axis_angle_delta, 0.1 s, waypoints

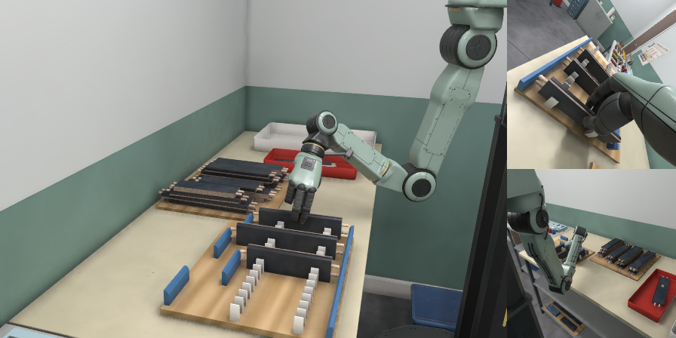R 493 224 898, 20 2 -98, 9 100 3, 11, tips 20 41 148, 31 71 150, 8 71 150, -13 52 68. Base. Camera 416 1432 1443, 16 -93 -33, -98 -18 2

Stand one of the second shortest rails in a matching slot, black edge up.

position: 0.0 0.0 -0.2; rotation: -0.05 -0.98 -0.20 0.1; gripper: 0.0; thumb: 0.1 1.7 -0.6; index: -0.1 -1.0 -0.3; middle: -0.1 -0.9 -0.4; ring: 0.0 0.0 0.0
base: 0.0 0.0 0.0
